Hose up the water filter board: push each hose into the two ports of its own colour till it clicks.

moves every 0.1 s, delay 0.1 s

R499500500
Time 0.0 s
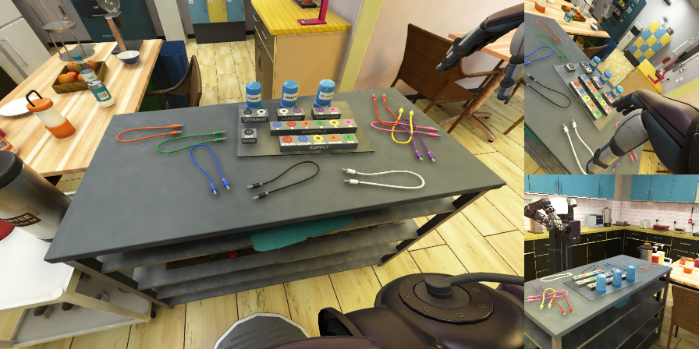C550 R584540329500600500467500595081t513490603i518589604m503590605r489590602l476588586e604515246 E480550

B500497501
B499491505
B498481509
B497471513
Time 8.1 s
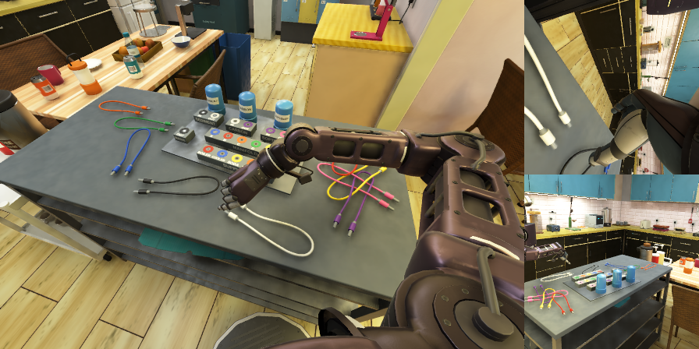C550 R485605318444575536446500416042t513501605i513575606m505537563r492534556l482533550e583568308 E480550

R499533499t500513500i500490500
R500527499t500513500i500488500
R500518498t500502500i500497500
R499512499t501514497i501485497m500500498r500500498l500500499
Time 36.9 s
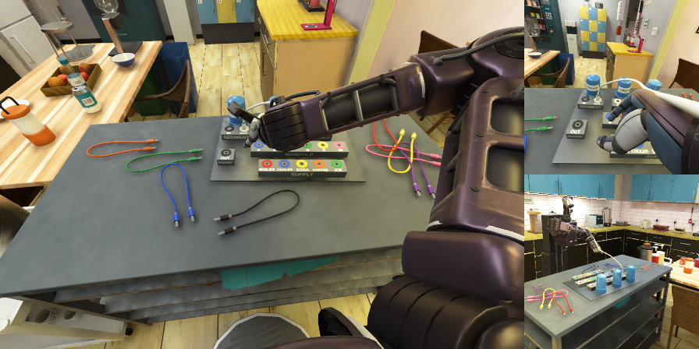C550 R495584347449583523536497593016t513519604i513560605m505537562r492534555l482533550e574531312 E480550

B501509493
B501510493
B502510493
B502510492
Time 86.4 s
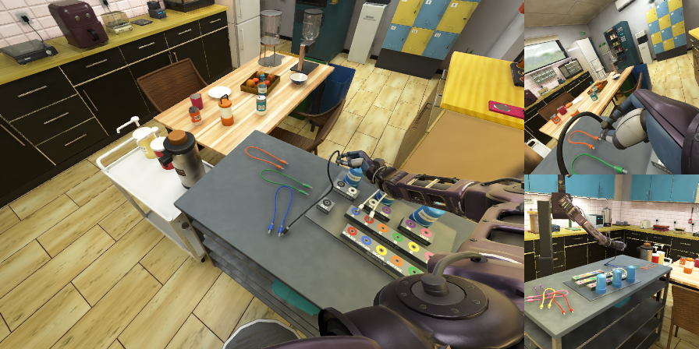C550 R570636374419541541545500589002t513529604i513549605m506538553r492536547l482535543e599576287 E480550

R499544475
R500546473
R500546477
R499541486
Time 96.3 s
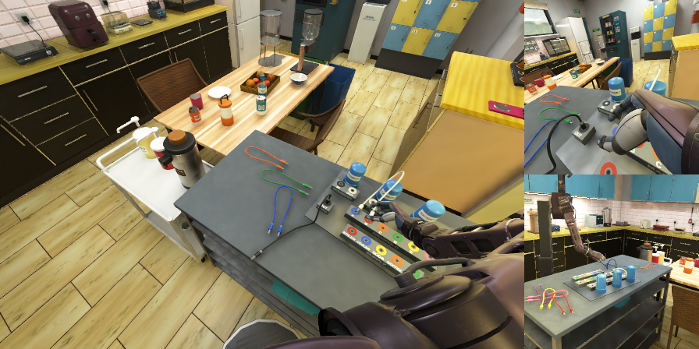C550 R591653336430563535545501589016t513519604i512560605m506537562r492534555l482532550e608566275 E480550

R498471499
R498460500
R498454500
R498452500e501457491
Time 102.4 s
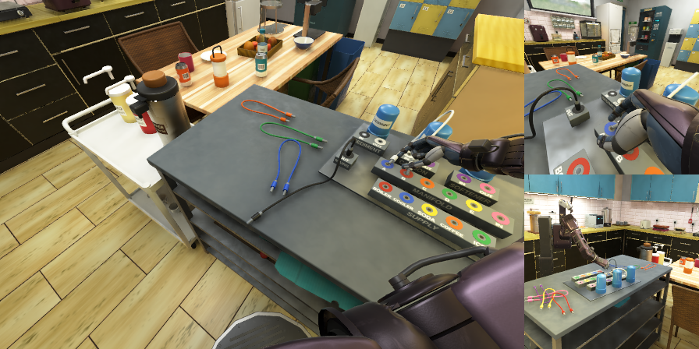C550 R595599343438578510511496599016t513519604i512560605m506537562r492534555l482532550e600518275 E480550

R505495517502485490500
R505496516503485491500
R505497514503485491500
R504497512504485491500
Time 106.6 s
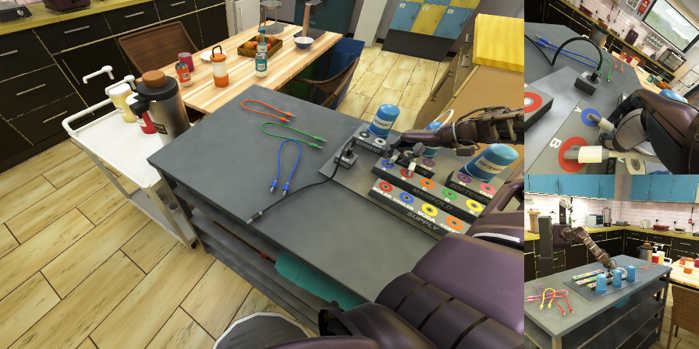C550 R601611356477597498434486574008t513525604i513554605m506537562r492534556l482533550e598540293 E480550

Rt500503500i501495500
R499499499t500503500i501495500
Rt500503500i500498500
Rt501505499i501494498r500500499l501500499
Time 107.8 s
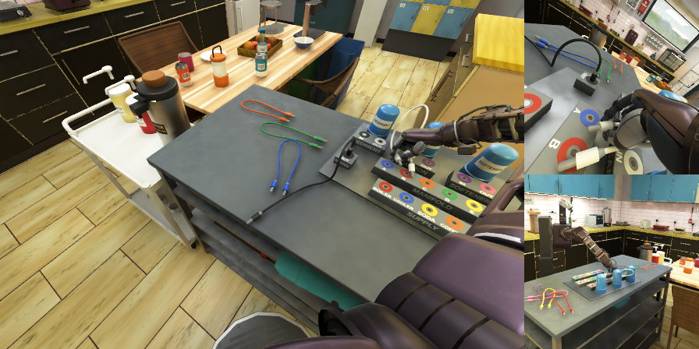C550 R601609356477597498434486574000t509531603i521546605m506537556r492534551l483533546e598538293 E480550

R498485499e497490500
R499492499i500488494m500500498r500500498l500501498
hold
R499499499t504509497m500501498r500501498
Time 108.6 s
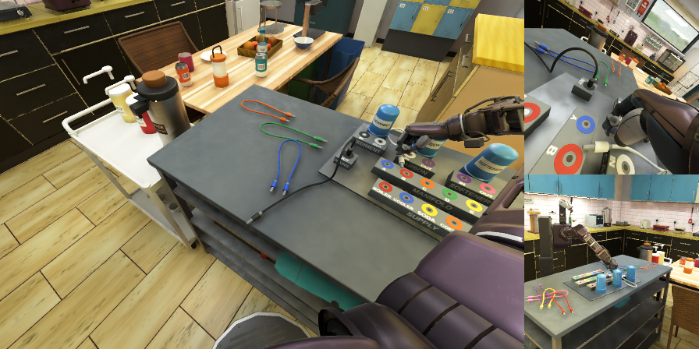C550 R601605356477597498434486574000t508537602i515540603m506538553r492535548l482534543e597535292 E480550

R495475493t505501500i499498499
R493467489t506503499i501495498r500501499
R491464486t506507498i501493497r500501500
R489464483t505509497i501491496
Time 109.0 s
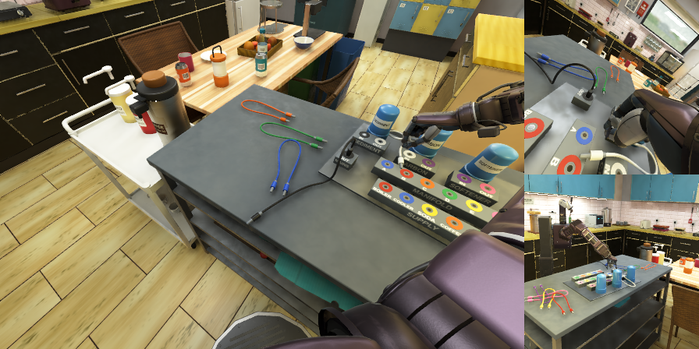C550 R599594353477597498435486574000t509535602i515541603m506538553r491535547l482535542e596527289 E480550

R487466481t505511496i502490495
R486468480t506513495i503488494
R485470479t504500502i499503502m500499510r500498509l501498508
R484470477e487471480
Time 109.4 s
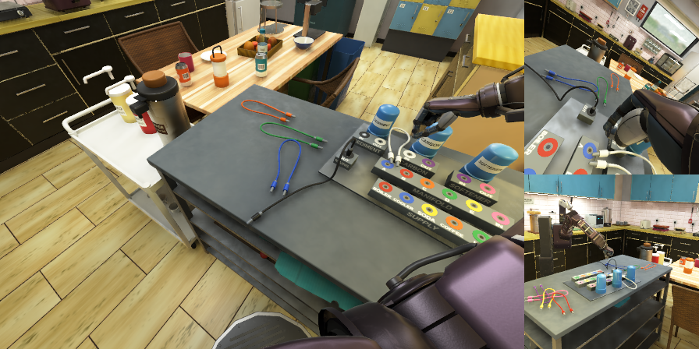C550 R594580346477597498435486574000t508536602i515538603m506538553r491536547l482535542e593512281 E480550

R485473478t505500502e487474481
R487479482t505504499i501497499m500500502r500500502e491482482
R491487488t504505498i501495498m500500497r500500498l500500498e497491487
Rt504504499i501496499m500500497
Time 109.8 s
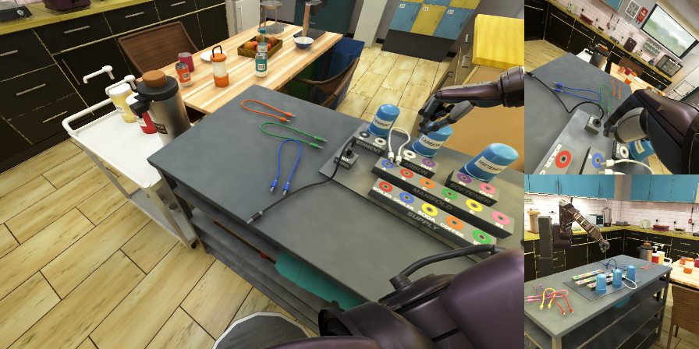C550 R588570337477597498435486574000t510535604i514543605m506537562r492534556l482533550e589501272 E480550

Rm500500497r500500497
R499500500m500500498r500500498l500500498
Rt503504499r500501498 B497498502
B489494508
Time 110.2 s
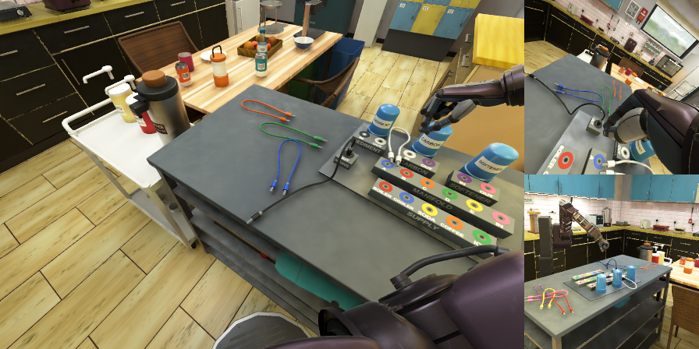C550 R588569337477597498434486574000t510535604i515542605m506537558r492534552l482533547e588500270 E480550

Rm500500499r500501499 B478488515
B468483522
B460478528
R500499498t503503499 B453474532
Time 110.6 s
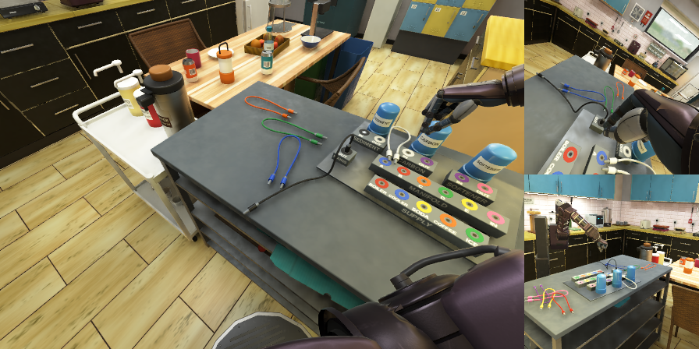C550 R588569336477597498434486574000t510535604i515542605m506537557r492535551l482533546e589500270 E480550

Ri501498499 B447470536
B445468538
B444468539
Ri500498499 B445468539
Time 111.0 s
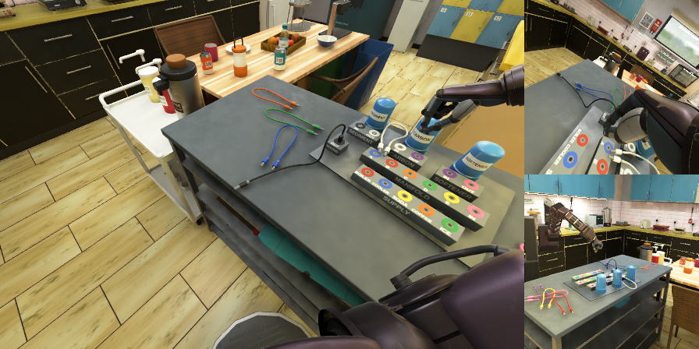C550 R588569337477597498434486574000t510535604i516542605m506537557r492535551l482533546e586500272 E480550

Rt502503499 B448470537
B451472534
B457477530
Rt502502499 B466481524
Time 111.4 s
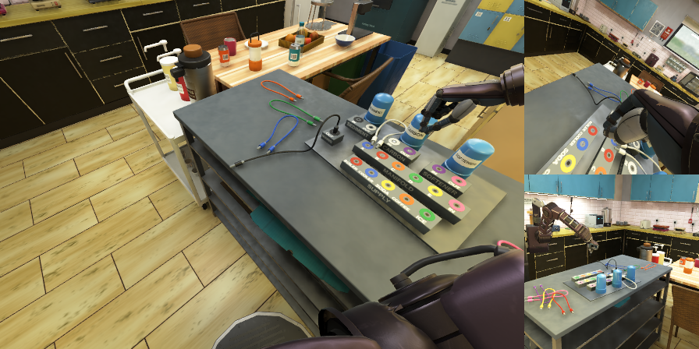C550 R587569337477597498434486574000t510535604i515542605m506537557r492535551l482533546e587500271 E480550

B474486518
B484491511
hold
hold
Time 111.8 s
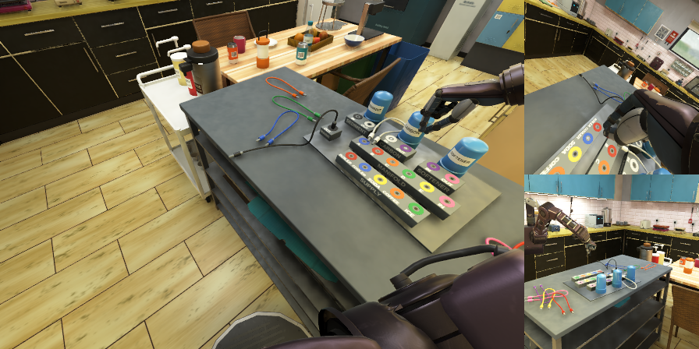C550 R587569337477597498434486574000t510535604i515542605m506537557r492535551l482533546e587500271 E480550

hold
hold
hold
hold
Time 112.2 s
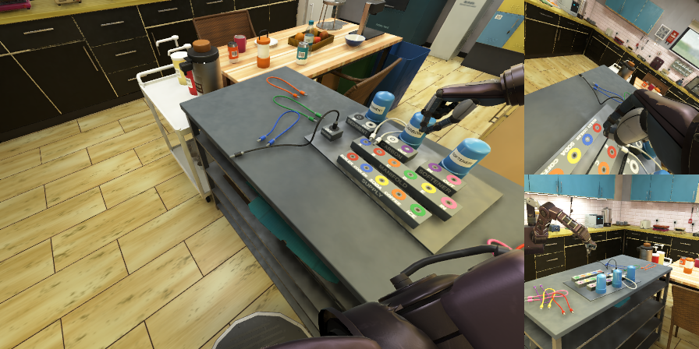C550 R588569337477597498434486574000t510535603i515542605m506537557r492535551l482533546e588500270 E480550

hold
hold
R500506510504501498500t502502499i500499500
R503514521508501495500t502497500i500504501m500500501r500500501l500500501
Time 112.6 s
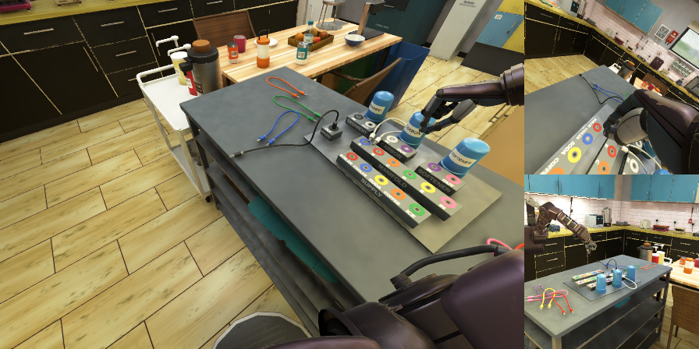C550 R588570337477597498434486574000t510535603i515542605m506537557r492535551l482533546e588500270 E480550

R505522532509501494500t502488501i499513502m500500504r500499502
R506528539510502494500t502484501i498518501m500500505r500498503l500500502
R507530543510502494500r500499503l500500502
R507529544510501494500
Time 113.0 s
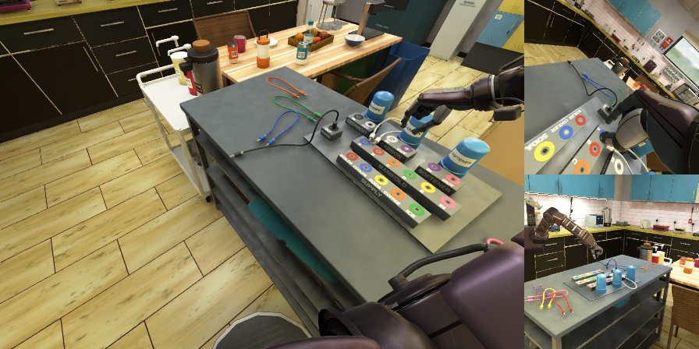C550 R591581354486598513434481573014t512521604i514558606m506536562r492533554l482533548e593511279 E480550

R506529544510502493500i499502499l500500501
R506529542512502493500
R505525534514502492500l501500501
R504521524515503491500t500501500
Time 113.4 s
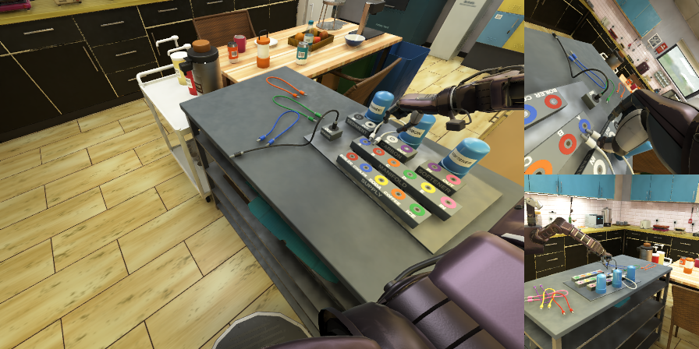C550 R595593372497596529434477571017t512518604i513560605m506537562r492534555l482533549e597525288 E480550

R501520515514503491500i500499500
R500522508512502492500
R499520503507501495500
R499515501503500498500
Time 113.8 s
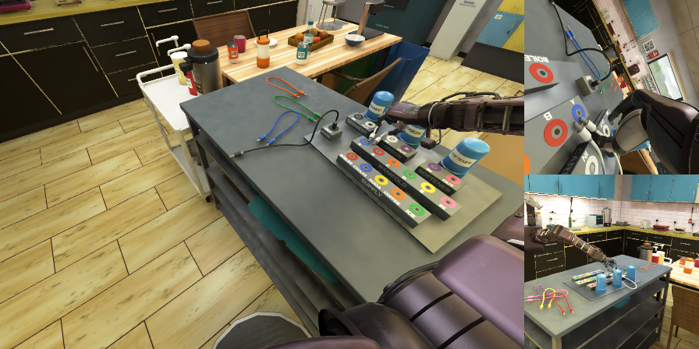C550 R596601377508590543433473569016t512519604i513559605m506537562r492534555l482533550e601533287 E480550

hold
R499502499
hold
hold
R500502498i500499500
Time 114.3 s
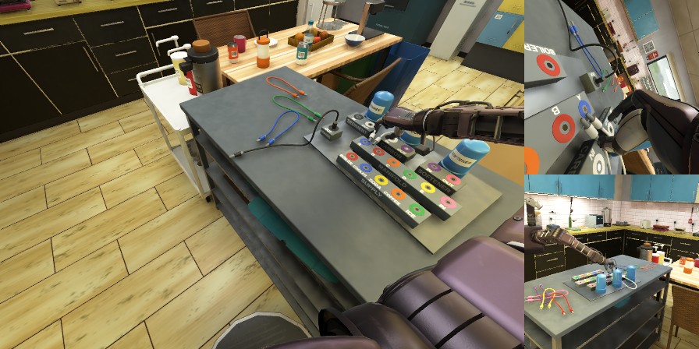C550 R596604377508590544433473569016t512519604i513559605m506537562r492534555l482533550e602538286 E480550

R501505498t501506499i501494499m500500499
R502509497500501500500t501500500i500499500m499500500
R502512497t501507499i501493498m500500499l500500499
R501511498t500499500i499502500m500500501l500499500
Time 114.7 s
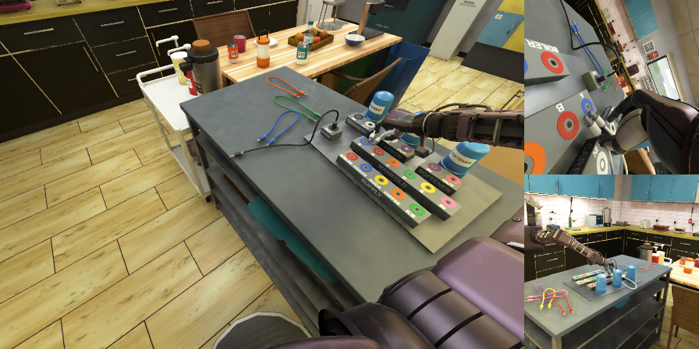C550 R597606377508590544433473569012t513522604i514556605m505537562r492534555l482533550e603539286 E480550

R501508498
R501506497t499497501l500500501
R501505496
R502505496
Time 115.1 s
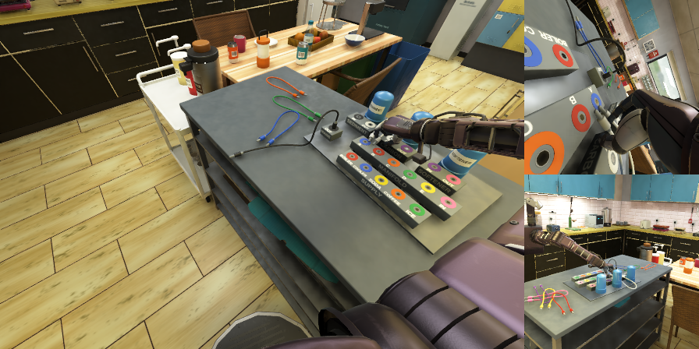C550 R597611376509590544433472569013t513522604i513557605m506537563r492533555l482532550e603543286 E480550

R502505496i500499500
R501503497i500498500
hold
R499499499i500499500
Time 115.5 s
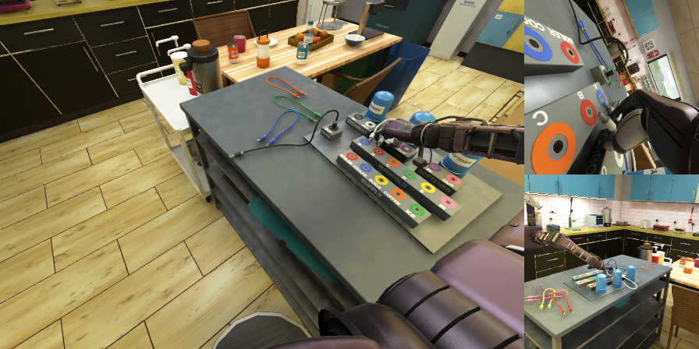C550 R598613375508590544434472569014t512521605i513558605m506537563r492534555l482533550e604544285 E480550

hold
hold
R499497501
R498496502t500506500i500495500
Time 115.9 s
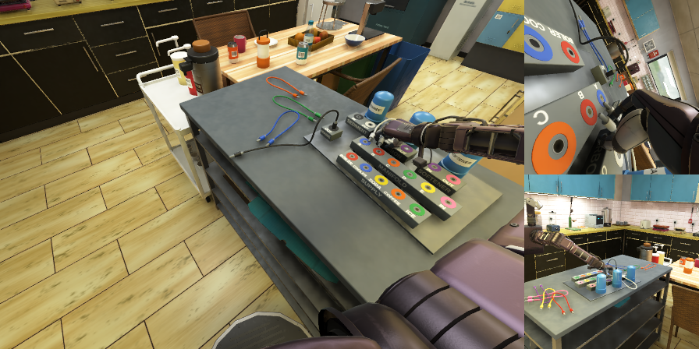C550 R599613375509590544433473569014t512521605i513558605m506537563r492534555l482533550e604544285 E480550

hold
Ri500495500
Rt500505500i500495500
Rt500505500i500495500
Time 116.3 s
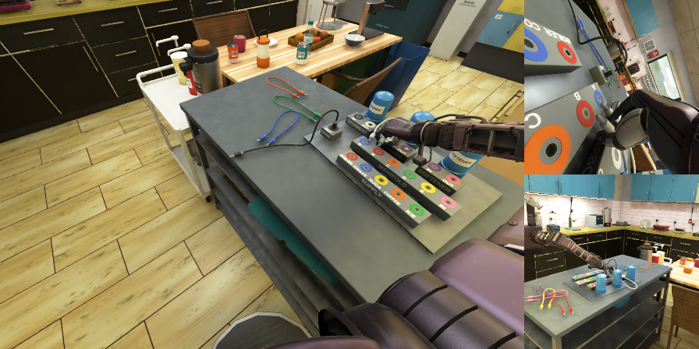C550 R598612376509590544433473569007t512526605i513553605m506537563r492534555l482533550e604544286 E480550

R499499499t500505500
Rt501504498i501495498
Rt501511495i502488495m500500498r500501498l500500498
Rt502518492i503481492m500500497r500500497
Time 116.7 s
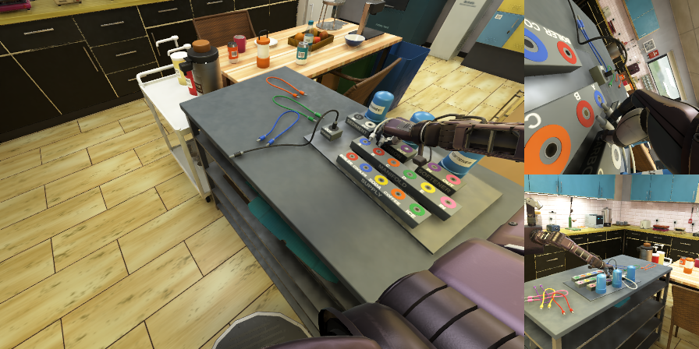C550 R598612376509590544433473569003t512528605i513552606m506537563r492534555l482533550e604544286 E480550

Rt502519492l501500498
R499498499t502518493m500500497r500500498l501500498
R499495499m500500497r500500498
R499491499r500500498l500500498
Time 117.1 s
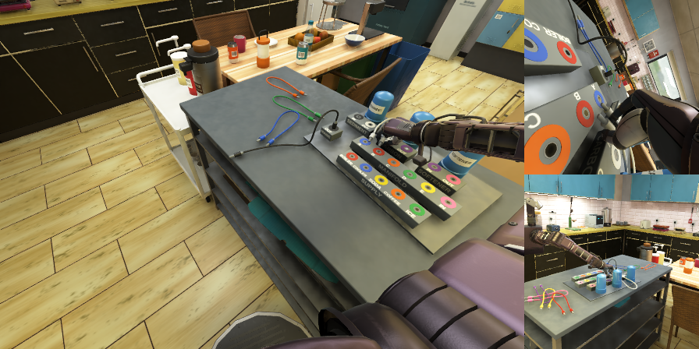C550 R598612376509590544433473569001t512530604i513550605m506537560r492534552l483533548e603544286 E480550

R499486499m500500497r500500498l500500498
R499483499
R499488499i503482493m500500497r500500498l500500498
R500495499
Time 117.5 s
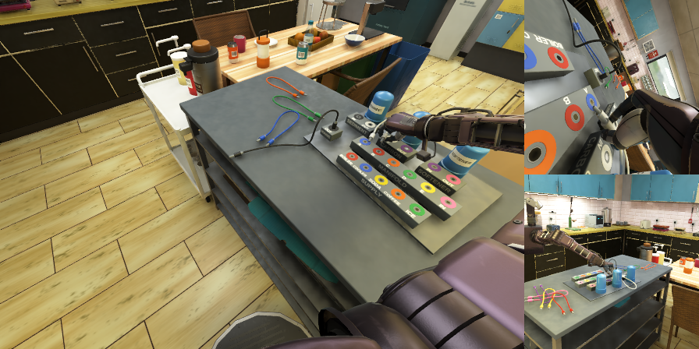C550 R598606376508590544433472569001t512530604i513550605m506537556r492534550l482533546e603539285 E480550

hold
R499499499m500501498r500501499l500501499
hold
hold
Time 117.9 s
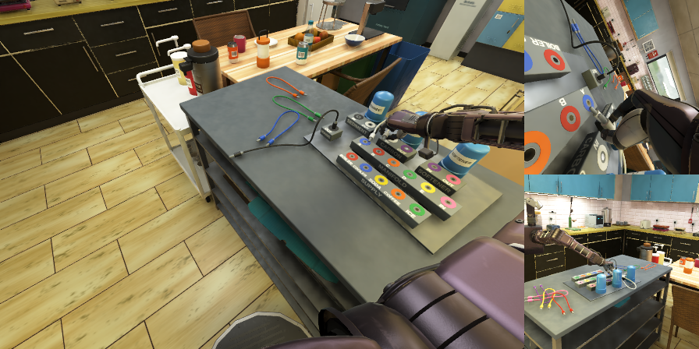C550 R598606376508590544433472569001t512530604i513550605m506537554r492534549l482533544e603539285 E480550

Rt503519493i504481491r500501499l500501499
Rt503520492i504480490
hold
R499498499i504480491r499501499
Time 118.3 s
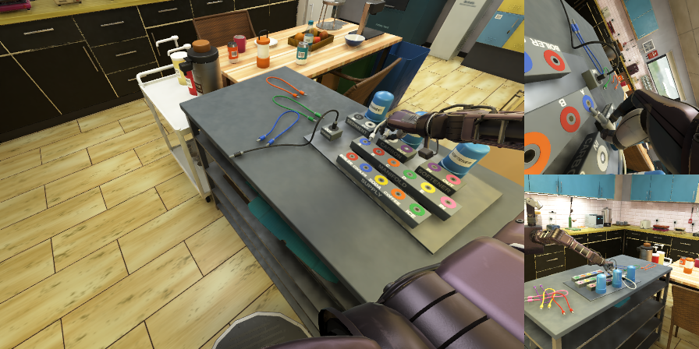C550 R598606376509590544433473569002t513529604i513549605m506538553r492535548l482535543e603539285 E480550

R497489498
R493480496500498500500
R488475491500491500500
R483477487500484500500
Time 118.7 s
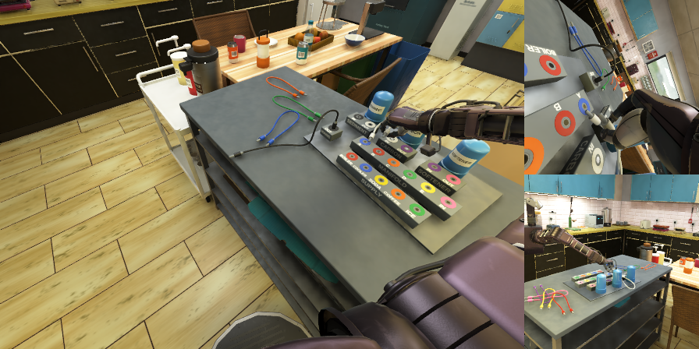C550 R597600375507590544432472568002t513530604i513549605m506538553r491536547l482535543e602533284 E480550

R479481485500481500500
R476485483500481500500
R476490480500481500500
R476493478500481500500
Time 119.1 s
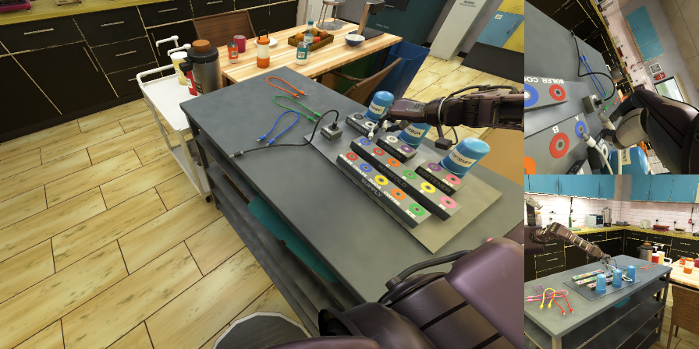C550 R587593368496589544416472547002t514530604i513549605m506538553r491536547l482535543e602528281 E480550

R477496476500481500500
R478499476500481500500
R480502475500481500500
R480503474499481500500
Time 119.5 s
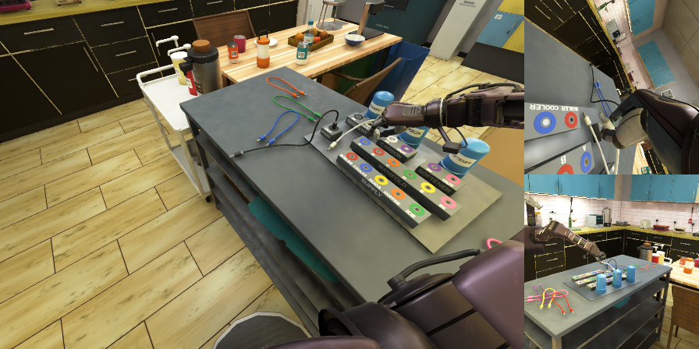C550 R579592360485589543407473525001t514530604i513549605m506538553r491536547l482535543e602527280 E480550

R483505473499481500500e499498500
R485508472500481500500
R489511472500481500500
R492512472500481500500
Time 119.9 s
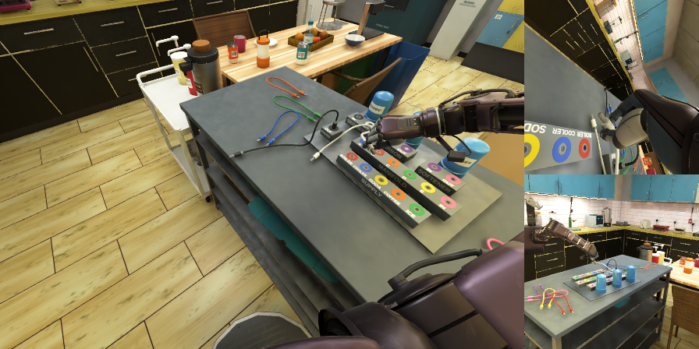C550 R571594348474589537404473499001t514530604i513549605m506538553r491536547l482535543e602526279 E480550

R495514471499481500500
R497515472499481500500
R499516472499481500500t501520492
R501516472500481500500
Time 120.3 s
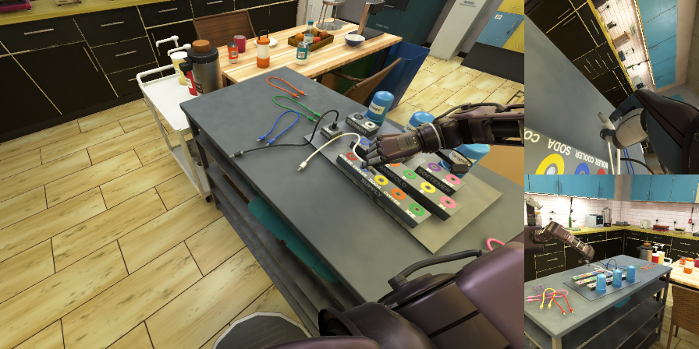C550 R569600336465590528408473472001t514530604i513549605m506538553r491536547l482535543e603529279 E480550

R502518471500483500500
R502519470500487500500
R503520468500493500500
R505521466
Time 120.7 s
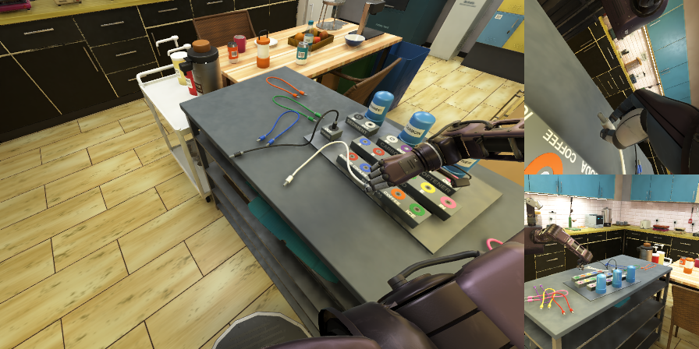C550 R570609322459589518418473450001t513530604i513549605m506538553r491536547l482535543e604532278 E480550

R505519470
R504515477
R502508488
R500502496
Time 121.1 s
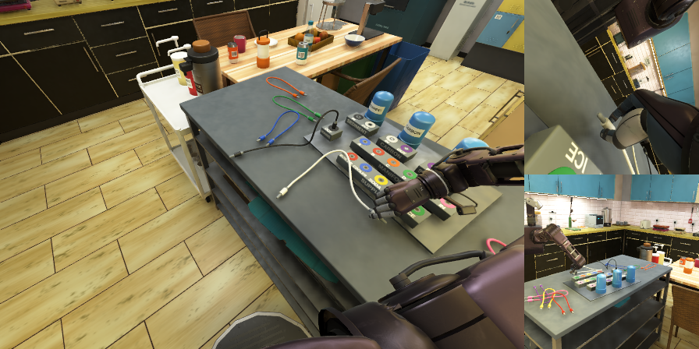C550 R572616312459589518418473450001t513530604i513549605m506538553r491536547l482535543e605531277 E480550

R499500499
hold
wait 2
R499500501
hold
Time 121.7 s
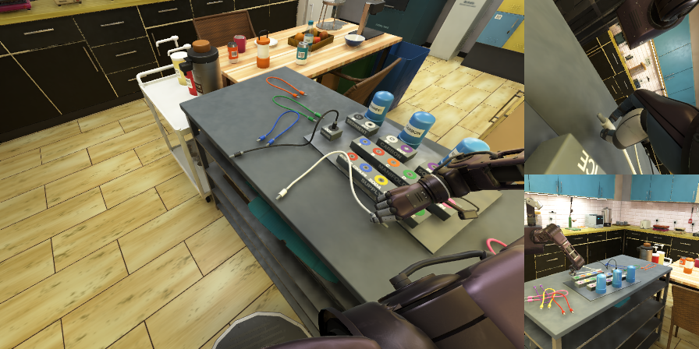C550 R572617311459589518418473450001t513530604i513549605m506538553r491536547l482535543e605531276 E480550

hold
hold
R499503500
R499506500
R499507500
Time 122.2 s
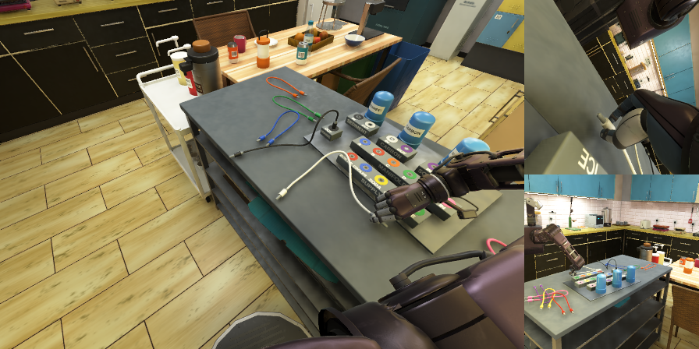C550 R572617311459589518418473450001t513530604i513549605m506538553r491536547l482535543e605532277 E480550

R499506500
R499504500
Rt501519492
hold
